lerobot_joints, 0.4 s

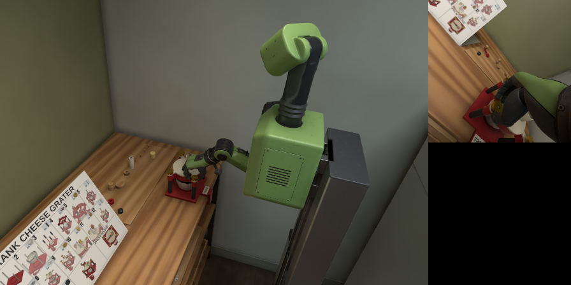R joints -19 16 140 -82 0, 360 -233 1003, 6 -25 -97, 99 10 3, 29, tips 16 26 124, 24 70 125, 6 70 124, -10 40 64. Torso joints 853. Base. Camera 75 717 1849, 18 -81 -56, -96 -28 9
{"j1.pos": -19.1, "j2.pos": 15.9, "j3.pos": 140.2, "j4.pos": -81.6, "j5.pos": 0.0, "grip.pos": 30, "thumb_x.pos": 15.7, "thumb_y.pos": 26.4, "thumb_z.pos": 123.6, "index_x.pos": 23.6, "index_y.pos": 70.3, "index_z.pos": 125.4, "middle_x.pos": 6.1, "middle_y.pos": 69.8, "middle_z.pos": 124.5, "ring_x.pos": -9.8, "ring_y.pos": 40.3, "ring_z.pos": 64.5, "t1.pos": 852.8, "forward.pos": 0.0, "left.pos": 0.0, "turn_left.pos": 0.0}

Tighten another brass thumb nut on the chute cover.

{"j1.pos": -19.5, "j2.pos": 15.9, "j3.pos": 139.5, "j4.pos": -80.3, "j5.pos": -0.1, "grip.pos": 37, "thumb_x.pos": 14.8, "thumb_y.pos": 23.6, "thumb_z.pos": 124.5, "index_x.pos": 23.7, "index_y.pos": 70.9, "index_z.pos": 125.1, "middle_x.pos": 6.1, "middle_y.pos": 70.5, "middle_z.pos": 125.3, "ring_x.pos": -9.8, "ring_y.pos": 40.4, "ring_z.pos": 65.8, "t1.pos": 852.8, "forward.pos": 0.0, "left.pos": 0.0, "turn_left.pos": 0.0}
